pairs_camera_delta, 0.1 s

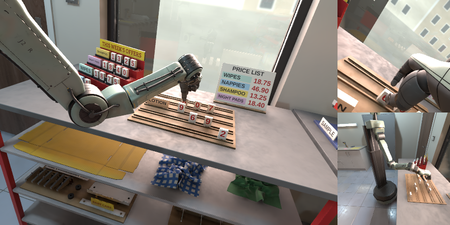R 78 -82 933, -4 69 73, 30 -68 66, 11, tips 19 35 149, 21 78 150, 8 52 90, -13 49 79. Base. Camera 1269, 14 -88 -46

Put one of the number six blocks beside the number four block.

position x=-2 y=+14 z=+7 rotation rx=+0.1 ry=+0.1 rz=+0.0 grip=-3 thumb thumb_x=+0 thumb_y=+3 thumb_z=+0 index index_x=+0 index_y=-2 index_z=+0 middle middle_x=+0 middle_y=+0 middle_z=+0 ring ring_x=+0 ring_y=+0 ring_z=+0 | base forward=+0 left=+0 turn_left=+0.0
